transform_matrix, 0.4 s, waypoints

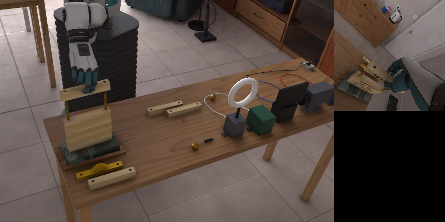R 611 -586 287, -2 -16 -99, 93 -37 5, 19, tips 13 32 126, 22 66 125, 3 66 124, -10 40 66, -21 39 60. Base. Camera 1364 -1164 968, -46 62 -63, 76 64 8
matrix: 0.370 0.929 -0.016 0.611 0.916 -0.368 -0.162 -0.586 -0.157 0.046 -0.987 0.287; gripper: 0.019; thumb: 0.013 0.032 0.126; index: 0.022 0.066 0.125; middle: 0.003 0.066 0.124; ring: -0.010 0.040 0.066; little: -0.021 0.039 0.060
base: 0.000 0.000 0.000

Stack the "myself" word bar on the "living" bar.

matrix: 0.374 0.927 -0.020 0.611 0.914 -0.372 -0.159 -0.586 -0.155 0.041 -0.987 0.277; gripper: 0.005; thumb: 0.013 0.046 0.122; index: 0.022 0.060 0.123; middle: 0.004 0.060 0.122; little: -0.021 0.039 0.059
